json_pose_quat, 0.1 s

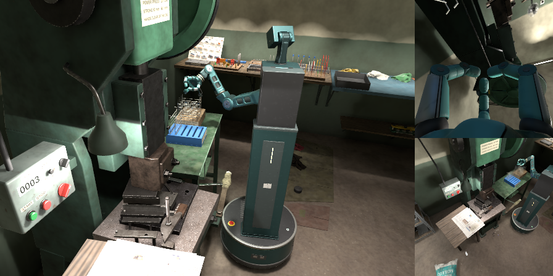R 131 544 1137, -94 33 -6, -24 -55 80, 16, tips 0 -16 137, 14 8 136, -14 8 136. Base. Camera -1640 205 1754, 88 10 -47, 12 -99 3
{"arm": {"position": [0.131, 0.544, 1.137], "rotation": [0.201, 0.586, -0.429, -0.657], "gripper": 0.016, "thumb": [0.000, -0.016, 0.137], "index": [0.014, 0.008, 0.136], "middle": [-0.014, 0.008, 0.136]}, "base": [0.000, 0.000, 0.000]}

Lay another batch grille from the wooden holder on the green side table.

{"arm": {"position": [0.134, 0.544, 1.139], "rotation": [0.190, 0.605, -0.424, -0.647], "thumb": [0.000, -0.017, 0.137], "index": [0.014, 0.009, 0.136], "middle": [-0.013, 0.008, 0.137]}}
